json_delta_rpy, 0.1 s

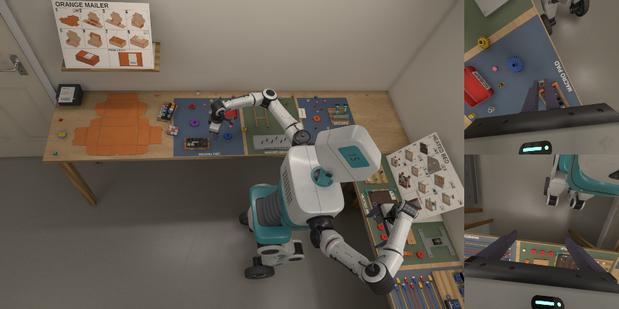R 303 -217 1064, 0 0 -100, 0 100 0, 128. L -353 421 877, 2 -1 -100, -35 -94 0, 14. Base. Camera -496 -582 2394, 13 50 -86, 99 -8 10

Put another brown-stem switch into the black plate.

{"left": {"position": {"x": -24.9, "y": -3.9, "z": 0.1}, "rotation": {"roll": 0.0, "pitch": 0.1, "yaw": 4.3}, "grip": 0.00}}
